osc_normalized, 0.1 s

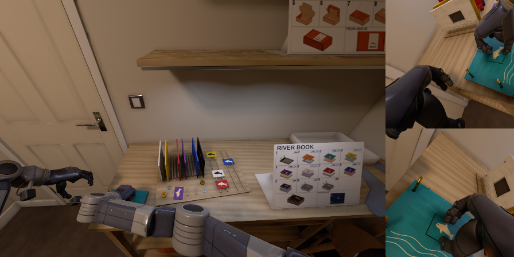R 469 263 32, 1 2 -100, 98 -19 0, 28, tips 15 26 123, 23 65 124, 7 72 125, -10 42 56, -22 41 51. L 504 439 117, 0 -1 -100, -71 70 -1, 63, tips 15 -7 124, 24 -86 125, 6 -86 125, -10 -41 66, -21 -39 60. Base. Camera 121 -7 665, 82 -9 -57, -11 -99 0

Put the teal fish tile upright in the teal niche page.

[0.002, 0.004, -0.002, -0.010, 0.020, 0.000, 0.73, 0.000, 0.000, 0.000, 0.000, 0.000, 0.000, 0.000, 0.000, 0.000, 0.000, 0.000, 0.000, 0.000, 0.000, 0.000, 0.000, 0.000, 0.000, 0.000, 0.000, 0.000, -0.32, 0.000, 0.000, 0.000, 0.000, 0.000, 0.000, 0.000, 0.000, 0.000, 0.000, 0.000, 0.000, 0.000, 0.000, 0.000, 0.000, 0.000, 0.000]
